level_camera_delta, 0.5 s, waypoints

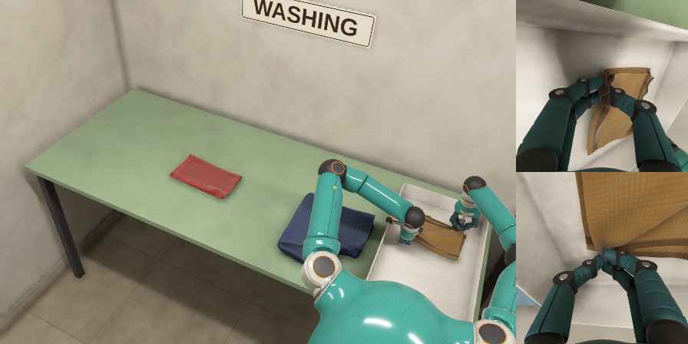R 820 1266 1166, 18 98 10, -85 10 51, 0, tips 0 -5 146, 12 8 146, -12 6 148. L 595 1263 1117, 24 86 45, 39 -51 77, 0, tips 0 8 145, 12 -6 145, -12 -5 147. Base. Camera 1297, 2 66 75, 100 -3 0

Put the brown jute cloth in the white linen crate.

R500500500500500500528t500481499i500514500m500516498 L500500500500500500532t500517500i500482501m500481499 B500500500
